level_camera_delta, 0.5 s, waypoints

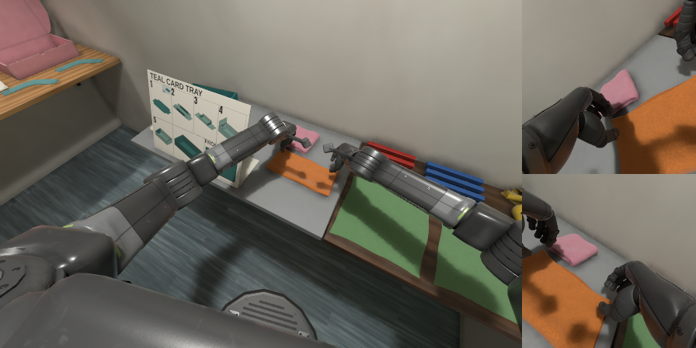R 257 578 485, -18 96 21, 36 -13 93, 31, tips 15 24 124, 21 70 125, 4 70 125, -12 70 121, -27 72 109. L 95 579 582, 1 99 15, -48 14 -87, 31, tips 15 -24 124, 21 -70 125, 4 -70 125, -13 -70 122, -27 -72 109. Base. Head 14 52. Camera 1442, 0 79 61, 100 0 0

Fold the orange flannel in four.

R500482499500500500501t500500500i500500500m500500500r500500500l500499500 L500481498500500500499t500500500i500500500m500500500r500500500l500500500 B500500500
